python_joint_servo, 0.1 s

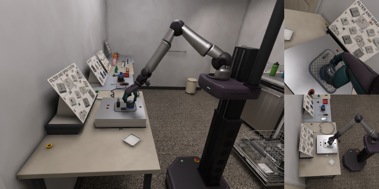R joints 29 60 20 93 -49 -4 11, 620 -78 110, 0 -4 -100, 97 26 -1, 33, tips 15 22 124, 24 69 125, 6 70 125, -10 43 56, -22 42 51. Torso joints 883. Base. Camera 653 884 589, -11 -91 -40, -99 9 6
arm.servo_j([0.503, 1.045, 0.346, 1.628, -0.854, -0.067, 0.187])
arm.gripper.move(0.033)
arm.move_thumb(0.015, 0.022, 0.124)
arm.move_index(0.024, 0.069, 0.125)
arm.move_middle(0.006, 0.070, 0.125)
arm.move_ring(-0.010, 0.043, 0.056)
arm.move_little(-0.022, 0.042, 0.051)
torso.move(0.883)
base.move(0.000, 0.000, 0.000)

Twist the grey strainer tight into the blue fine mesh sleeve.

arm.servo_j([0.493, 1.051, 0.332, 1.625, -0.849, -0.079, 0.187])
arm.gripper.move(0.018)
arm.move_thumb(0.017, 0.041, 0.119)
arm.move_index(0.022, 0.058, 0.122)
arm.move_middle(0.006, 0.061, 0.122)
arm.move_ring(-0.010, 0.042, 0.056)
arm.move_little(-0.021, 0.041, 0.052)
